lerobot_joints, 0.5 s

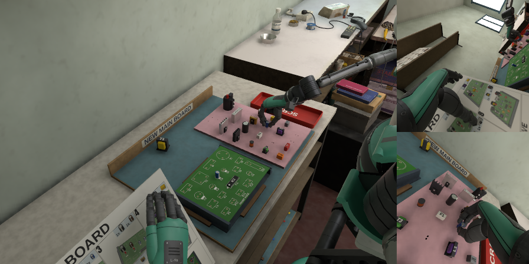R joints 57 76 -81 120 27 -48 69, 461 -276 51, 7 0 -100, 100 0 7, 4, tips 15 38 123, 24 58 125, 6 56 125, -10 41 58, -21 40 53. L joints 107 119 -123 117 2 41 42, 396 362 220, 74 -33 -59, -27 65 -71, 96, tips 15 12 123, 21 -106 124, 4 -106 125, -13 -107 122, -28 -104 102. Torso joints 275. Base. Camera 106 604 765, 48 -61 -63, -80 -60 -3
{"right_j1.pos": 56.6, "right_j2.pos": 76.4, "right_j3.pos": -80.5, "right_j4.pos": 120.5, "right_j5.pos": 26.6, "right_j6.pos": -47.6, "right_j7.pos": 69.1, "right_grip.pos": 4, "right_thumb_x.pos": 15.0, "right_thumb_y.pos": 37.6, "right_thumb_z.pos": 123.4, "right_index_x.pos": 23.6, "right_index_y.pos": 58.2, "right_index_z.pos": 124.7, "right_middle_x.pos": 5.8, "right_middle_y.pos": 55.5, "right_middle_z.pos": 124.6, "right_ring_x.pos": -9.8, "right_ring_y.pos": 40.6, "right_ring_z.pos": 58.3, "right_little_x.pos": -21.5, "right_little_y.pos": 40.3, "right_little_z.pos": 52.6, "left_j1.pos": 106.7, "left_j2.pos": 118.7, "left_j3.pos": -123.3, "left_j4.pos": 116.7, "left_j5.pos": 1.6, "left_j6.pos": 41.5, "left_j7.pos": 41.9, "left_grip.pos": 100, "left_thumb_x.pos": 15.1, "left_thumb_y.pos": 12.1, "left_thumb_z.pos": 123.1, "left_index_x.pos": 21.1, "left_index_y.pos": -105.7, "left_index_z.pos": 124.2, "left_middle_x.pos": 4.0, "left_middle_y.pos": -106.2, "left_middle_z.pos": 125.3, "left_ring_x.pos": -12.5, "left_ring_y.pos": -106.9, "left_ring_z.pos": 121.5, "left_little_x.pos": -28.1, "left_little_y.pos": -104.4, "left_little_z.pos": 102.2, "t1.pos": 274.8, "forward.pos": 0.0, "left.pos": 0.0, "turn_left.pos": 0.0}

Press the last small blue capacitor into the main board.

{"right_j1.pos": 62.8, "right_j2.pos": 70.7, "right_j3.pos": -80.8, "right_j4.pos": 125.7, "right_j5.pos": 29.3, "right_j6.pos": -59.1, "right_j7.pos": 70.5, "right_grip.pos": 0, "right_thumb_x.pos": 16.1, "right_thumb_y.pos": 46.4, "right_thumb_z.pos": 120.6, "right_index_x.pos": 22.8, "right_index_y.pos": 53.2, "right_index_z.pos": 123.1, "right_middle_x.pos": 5.7, "right_middle_y.pos": 52.1, "right_middle_z.pos": 123.2, "right_ring_x.pos": -9.8, "right_ring_y.pos": 41.8, "right_ring_z.pos": 55.9, "right_little_x.pos": -21.5, "right_little_y.pos": 41.6, "right_little_z.pos": 51.1, "left_j1.pos": 106.7, "left_j2.pos": 118.6, "left_j3.pos": -123.3, "left_j4.pos": 116.7, "left_j5.pos": 1.6, "left_j6.pos": 41.5, "left_j7.pos": 42.0, "left_grip.pos": 100, "left_thumb_x.pos": 15.1, "left_thumb_y.pos": 12.0, "left_thumb_z.pos": 123.1, "left_index_x.pos": 21.1, "left_index_y.pos": -105.7, "left_index_z.pos": 124.2, "left_middle_x.pos": 4.0, "left_middle_y.pos": -106.2, "left_middle_z.pos": 125.3, "left_ring_x.pos": -12.5, "left_ring_y.pos": -106.9, "left_ring_z.pos": 121.5, "left_little_x.pos": -28.1, "left_little_y.pos": -104.4, "left_little_z.pos": 102.2, "t1.pos": 274.6, "forward.pos": -0.1, "left.pos": 0.0, "turn_left.pos": 0.0}
